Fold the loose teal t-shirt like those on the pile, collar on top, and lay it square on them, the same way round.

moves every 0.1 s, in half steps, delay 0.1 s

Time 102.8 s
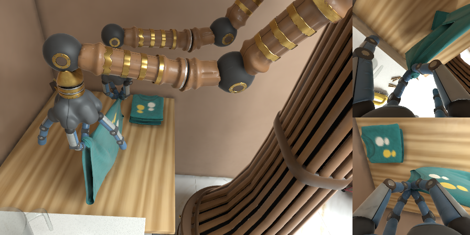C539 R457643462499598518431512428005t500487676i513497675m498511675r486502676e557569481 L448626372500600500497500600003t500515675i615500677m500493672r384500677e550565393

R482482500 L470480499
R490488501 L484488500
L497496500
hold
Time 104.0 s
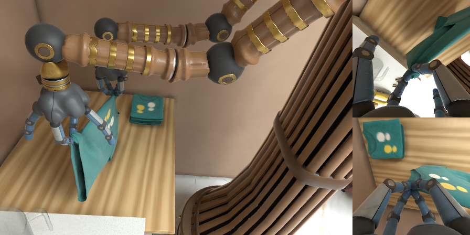C539 R453640462499598517431512428005t500487676i513497675m498511675r486502676e554567481 L443624372500600500497500600003t500515675i615500677m500493672r384500677e546562394

hold
hold
hold
hold
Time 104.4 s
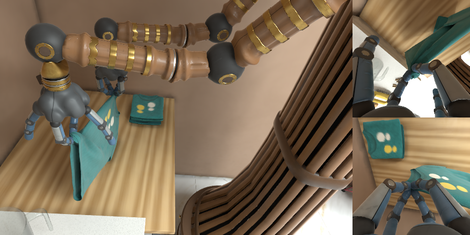C539 R453640462499598517431512428005t500487676i513497675m498511675r486502676e554567481 L443624372500600500497500600003t500515675i615500677m500493672r384500677e546562394

hold
hold
hold
hold
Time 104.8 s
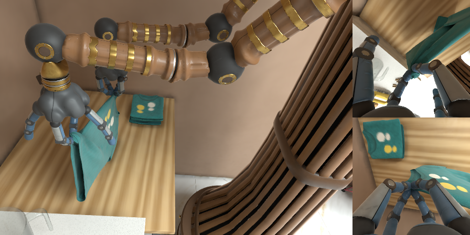C539 R453640462499598517431512428005t500487676i513497675m498511675r486502676e554567481 L443624372500600500497500600003t500515675i615500677m500493672r384500677e546562394

hold
hold
hold
hold
hold
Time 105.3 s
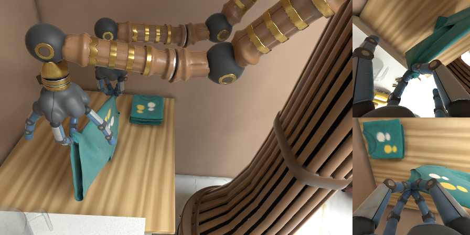C539 R453640462499598517431512428005t500487676i513497675m498511675r486502676e554567481 L443624372500600500497500600003t500515675i615500677m500493672r384500677e546562394

hold
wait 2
L503508497
R503500500 L503520497
R503502500 L505526496
